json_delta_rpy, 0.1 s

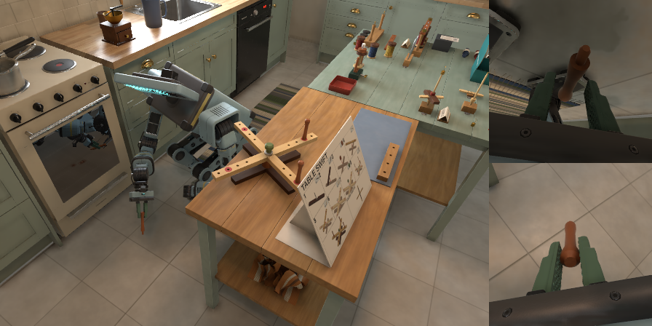R 605 152 367, 45 57 -69, 89 -25 38, 20. L 188 27 110, -47 -38 -79, 63 -77 -1, 36. Base. Camera 988 1223 1661, -54 -52 -67, -71 70 3

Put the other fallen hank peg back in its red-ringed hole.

{"right": {"grip": 0.17}, "left": {"position": {"x": -0.3, "y": -0.3, "z": -0.3}, "grip": 0.09}}
